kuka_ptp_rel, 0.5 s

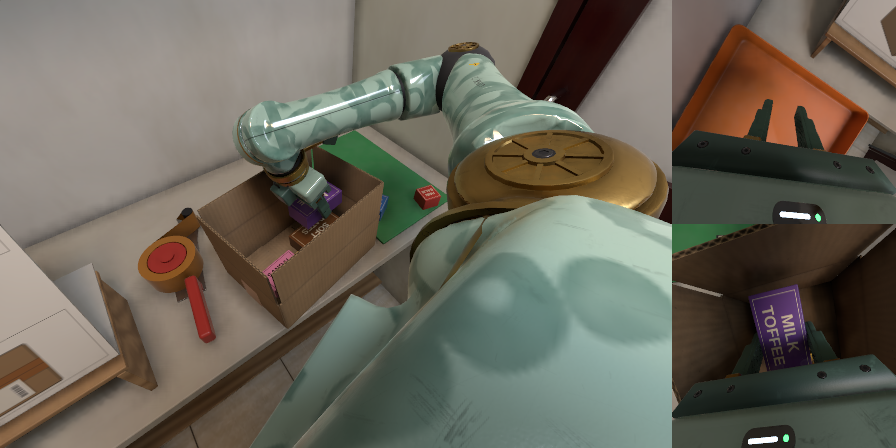R joints 76 70 -83 124 114 -128 19, 366 -384 119, -7 -35 -93, -99 17 1, 55. L joints -22 67 38 126 100 -100 -128, 390 459 184, 43 -1 -90, 0 -100 1, 32. Torso joints 337. Base. Head -57 50. Camera 108 -65 548, 34 -54 -77, -84 -54 0

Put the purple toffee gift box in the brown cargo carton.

R: PTP_REL {A1 -7.07, A2 -2.22, A3 -0.73, A4 -3.76, A5 -10.68, A6 7.73, A7 -4.26}
R: GRIP(65.8)
L: PTP_REL {A1 0.02, A2 0.04, A3 -0.06, A4 -0.04, A5 -0.02, A6 0.04, A7 -0.01}
